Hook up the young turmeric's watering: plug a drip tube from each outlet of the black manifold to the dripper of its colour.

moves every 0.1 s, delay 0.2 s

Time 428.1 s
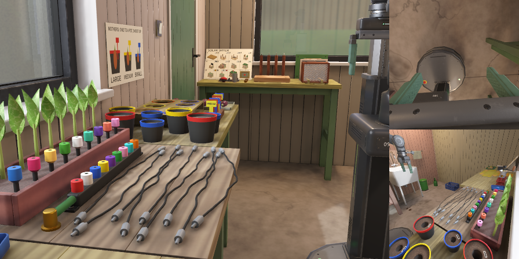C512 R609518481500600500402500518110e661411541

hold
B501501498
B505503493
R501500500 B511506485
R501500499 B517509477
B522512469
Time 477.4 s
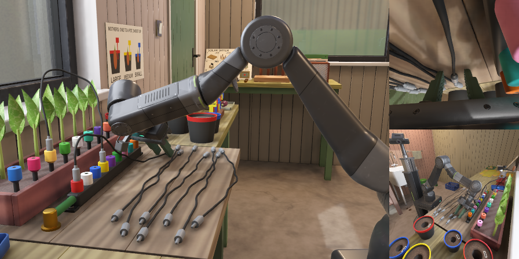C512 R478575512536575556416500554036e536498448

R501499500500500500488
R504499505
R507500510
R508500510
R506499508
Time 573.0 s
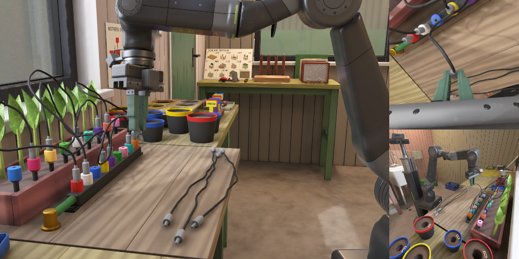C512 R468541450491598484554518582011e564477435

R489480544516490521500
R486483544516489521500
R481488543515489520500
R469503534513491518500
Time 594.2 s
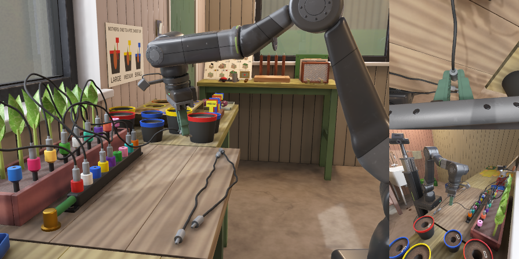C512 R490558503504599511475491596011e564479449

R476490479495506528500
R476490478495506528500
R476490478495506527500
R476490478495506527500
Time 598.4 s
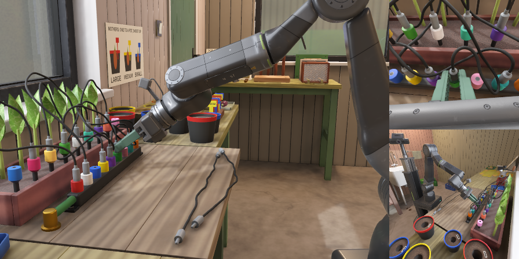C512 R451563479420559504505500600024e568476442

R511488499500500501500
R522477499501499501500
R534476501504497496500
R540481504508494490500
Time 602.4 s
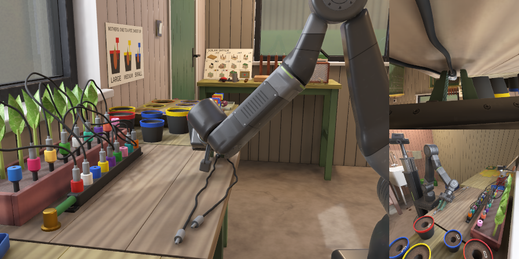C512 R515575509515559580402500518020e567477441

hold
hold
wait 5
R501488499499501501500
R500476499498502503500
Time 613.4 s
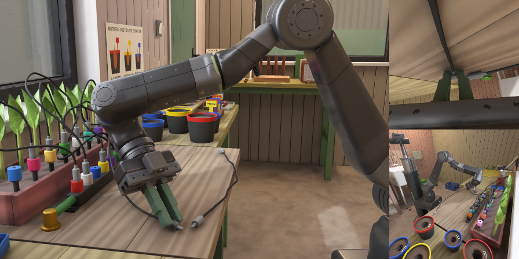C512 R490575402547570447576500566011e545489426

hold
R501487501500500501500
R500474503
R499464514502499504500
R496462528504497507500
R494468544507495512500
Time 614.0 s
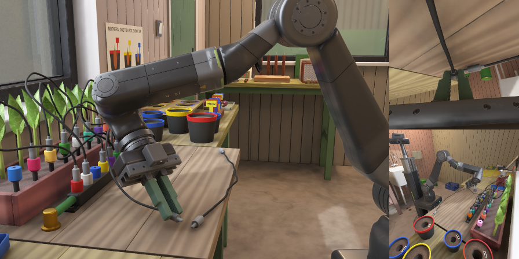C512 R489566405545572448575501566011e549486427

R492477555510494517500
R491481561512493520500
R491482563512492520500
R490483563512492520500
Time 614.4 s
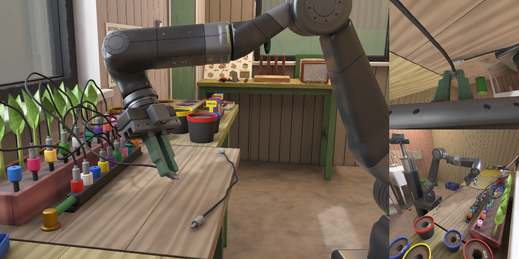C512 R486554427530587462568509573011e558481432

R489483563513492521500
R490483563513492521500
R490483564513492521500
R489483564513492521500
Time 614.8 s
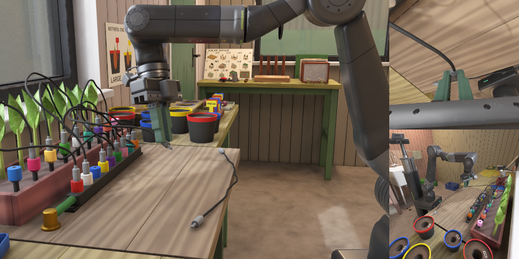C512 R482548451508597478557513581011e566477437

R489483563512492521500
R489483563512493521500
R489483563512493521500
R489483563513493521500
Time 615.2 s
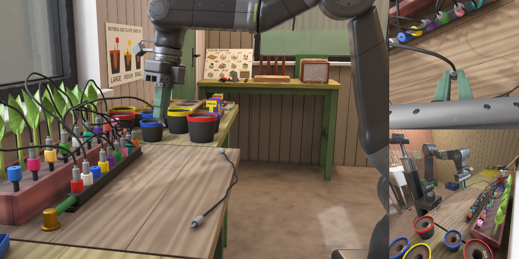C512 R477540479479598495543514589011e573474442

R488482563513492521500
R487483562512492521500
R483487560511493520500
R471501549510495517500
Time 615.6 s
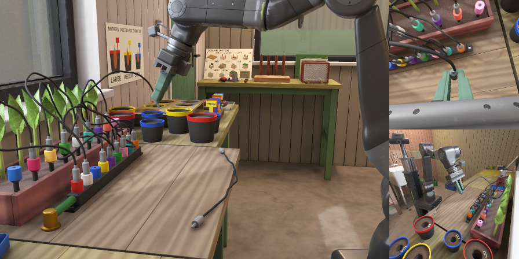C512 R471532510447584509527507596011e576474449

R458515535508496513500
R453525521505497508500
R454528512502499504500
R462524506
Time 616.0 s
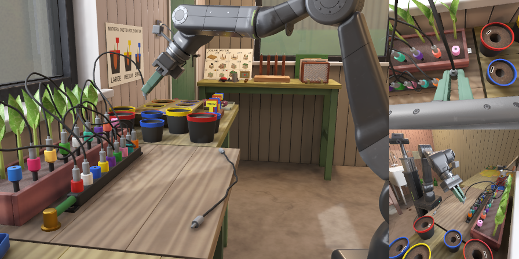C512 R458535526432572513520500598011e565481458

R473517503
R487508501
hold
hold
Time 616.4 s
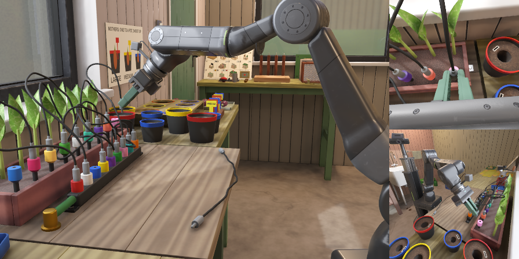C512 R443544530431571514520500598011e555488463

hold
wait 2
R500499499
R500499498
hold
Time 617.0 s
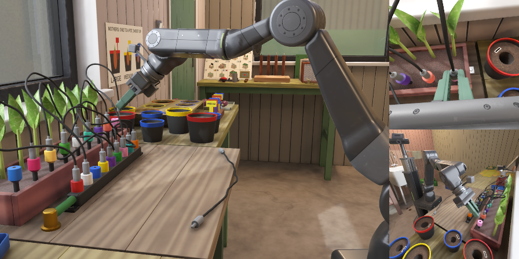C512 R443545530431571514520500598011e555488463

hold
hold
R496500501
R491502501
R492505501
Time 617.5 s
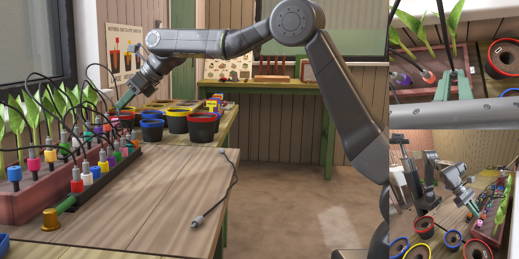C512 R443545529431571514520500598011e554488463

R497505500
R500505499
R501506499
R501508499
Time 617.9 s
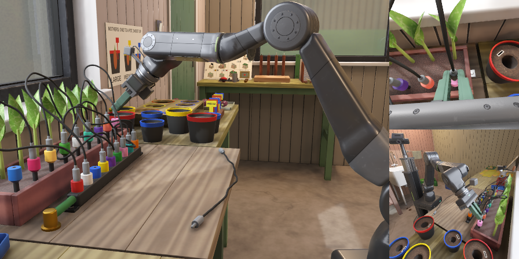C512 R440547530431571514520500598011e552490464

R501512499499500499500
R501516499499500497500
R501518499
R501520499498500496500
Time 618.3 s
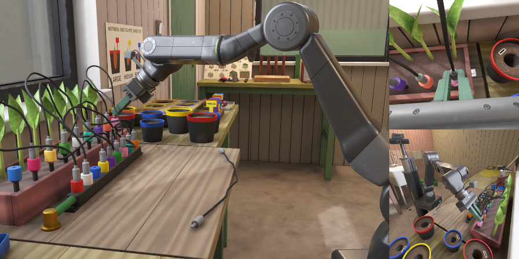C512 R440549530430570514520500598011e551490464

R500517499498500496500
R501507499499500498500
R501498499500500499500
R501496499
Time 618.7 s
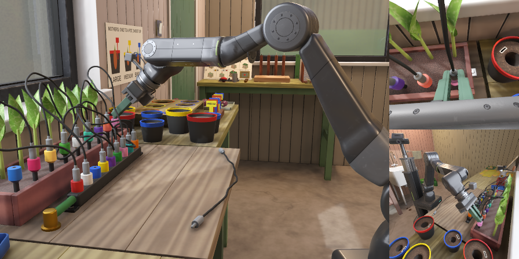C512 R440551530430570514520500598011e552490464

R501496499501500500500
hold
hold
R501500499500500500500
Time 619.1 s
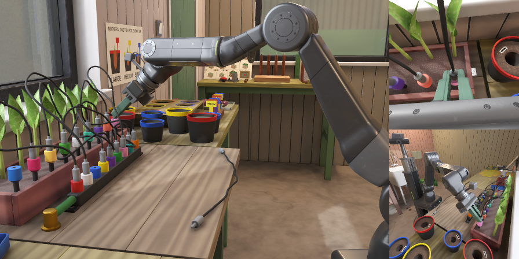C512 R440551530430570514520500598011e552490464

R501504499499500499513
hold
hold
hold
R503497499
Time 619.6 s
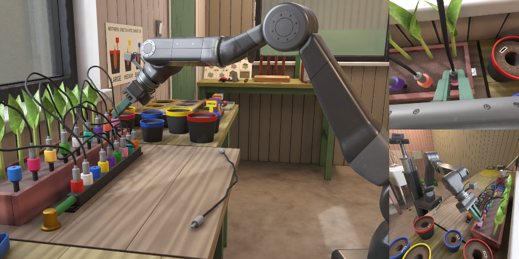C512 R440552530431571514520500598024e551491464

R510487498
R518475496501500501500
R528466493
R536463491
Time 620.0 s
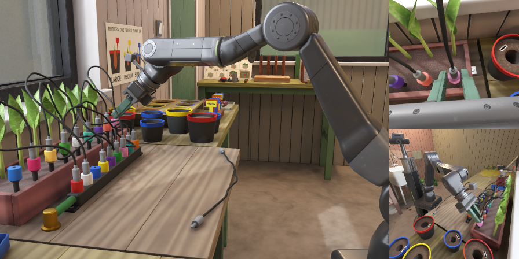C512 R443546529430570514520500598024e555487462

R541462488499500500500
R542466482497501499500
R538481468492506496500
R533498455486511492500
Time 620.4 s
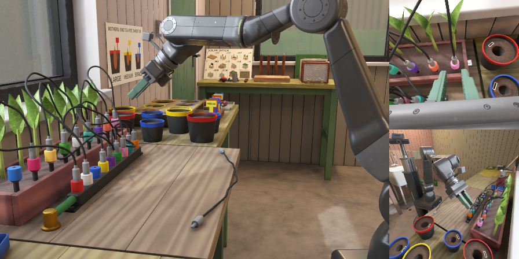C512 R458533525430570514520501598024e571477455

R525509450482514490500
R521512452479515489500
R519513454478516488500
R519513455478516488500
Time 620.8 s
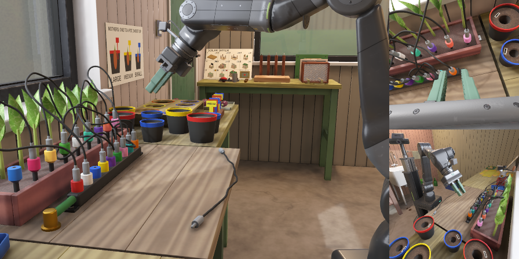C512 R472533504442581506540522589024e580472446

R518513454478516488500
R518512455478515488500
R518513455478515488500
R518513455478516488500
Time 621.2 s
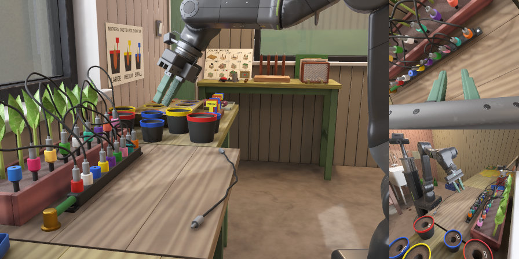C512 R479538487455589493562537569024e583471442

R518512455478516489500
R517511456478516489500
R517512457478516488500
R517512457478515489500
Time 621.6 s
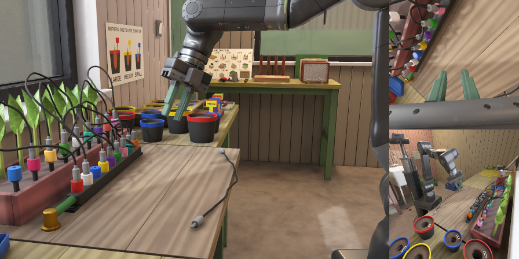C512 R487543467466590472582543538024e586470439

R518512457478515489500
R518512457478516489500
R517512457478516489500
R517512458479516489500
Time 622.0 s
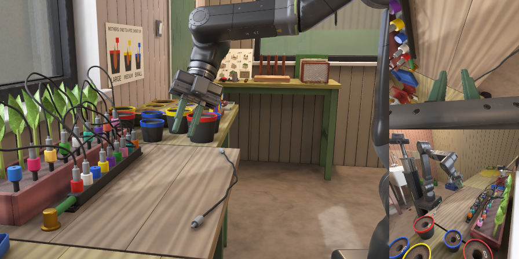C512 R494549449472582451594534503024e590469437

R517513458479515489500
R518514457479515489500
R516520459482513491500
R512526463487509494500
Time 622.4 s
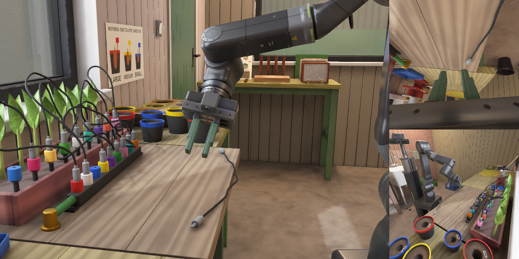C512 R501555430470568433595514472024e594468435

R506529474493505496500
R501526486
R499515495
hold
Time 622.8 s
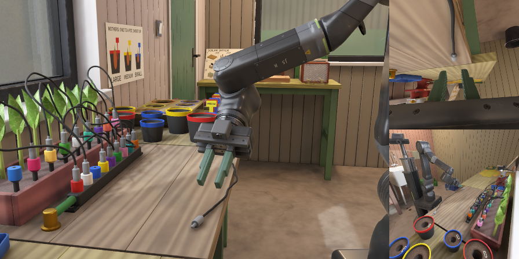C512 R505566416467559426591500460024e590469435

hold
hold
hold
hold
R500500500
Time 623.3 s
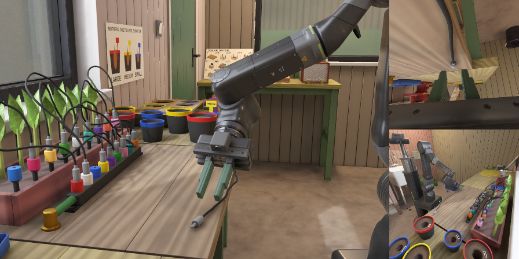C512 R505568416467559426592500460024e589469436

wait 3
R497502493499500500500
R494504485499501500500
R491505481
R492506480500501500500
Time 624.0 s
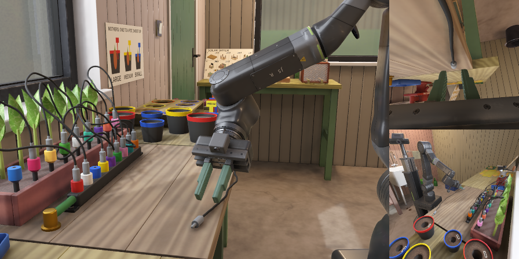C512 R503570411467559426591500459024e588470435

R493509485
R496510491
R499509495
R500507498
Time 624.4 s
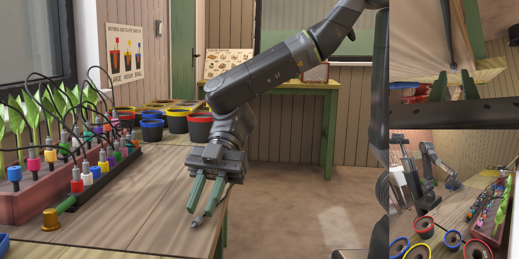C512 R500573406467559426591500459024e584470434

R501504500
hold
hold
R501500500500500500476
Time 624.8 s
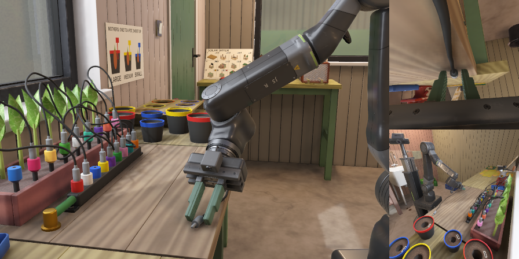C512 R500575405466559426591500458024e582471434

hold
hold
hold
hold
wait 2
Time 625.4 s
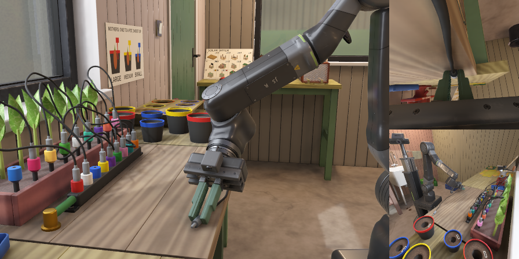C512 R500575405466559426591500458011e582471434

hold
R500487500501499501500
R499475501503497502500
R496469503509492505500
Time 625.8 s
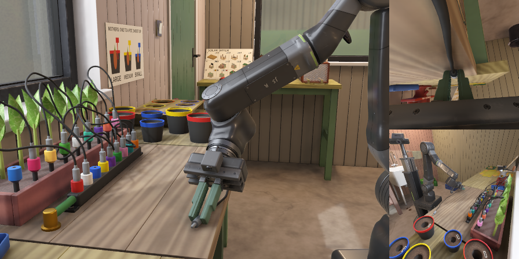C512 R500573405466559426591500459011e584470434

R491470507515487508500
R486477511519484510500
R483484514521482511500
R480490516521482511500
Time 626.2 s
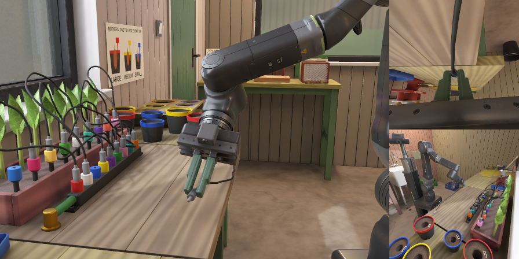C512 R496561409472570434596517477011e590469432

R480493516521482511500
R479494517521482511500
R479493517521482511500
R480493518521482511500
